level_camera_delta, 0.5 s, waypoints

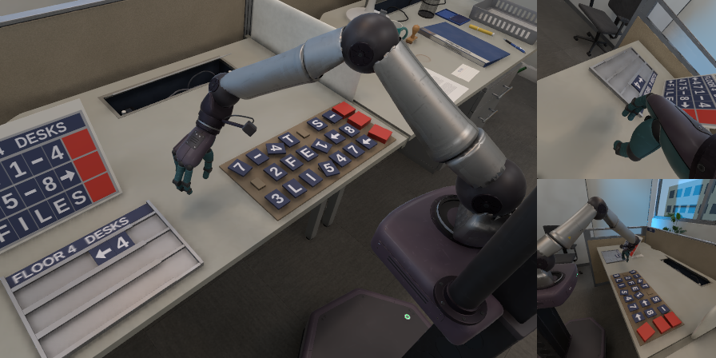R -106 726 670, 0 100 0, -62 0 -78, 48, tips 15 15 124, 23 79 126, 7 78 125, -10 40 66, -21 39 60. Base. Camera 794, 7 72 69, 99 -10 0

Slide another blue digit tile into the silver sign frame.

R606512609499489499499t500500500i500500500m500500500r500500499l500500500 B500500500
